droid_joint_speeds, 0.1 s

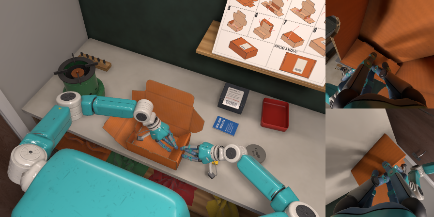R joints 50 63 -61 111 115 -41 -55, 406 -119 928, 0 82 -57, 2 57 82, 0, tips 0 20 112, 16 0 130, 0 24 131, -14 0 130. L joints 67 30 -66 98 81 -60 -25, 420 -39 911, -1 -56 -83, 17 81 -56, 0, tips 0 -17 116, 18 0 131, 0 -25 132, -17 0 131. Torso joints 454. Base. Camera -138 -227 1945, 56 23 -80, 39 -92 1

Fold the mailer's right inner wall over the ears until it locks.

[-0.28, -0.01, 0.25, -0.04, 0.29, 0.04, -0.38, 1.00, 0.000, 0.000, 0.000, 0.011, 0.000, 0.005, 0.000, 0.000, 0.000, 0.000, 0.000, 0.000, -0.31, -0.05, 0.04, -0.15, 0.05, 0.42, -0.70, 1.00, 0.000, 0.018, 0.006, -0.006, 0.000, 0.010, 0.000, 0.000, 0.000, 0.000, 0.000, 0.000, 0.001, 0.000, 0.000, 0.00]
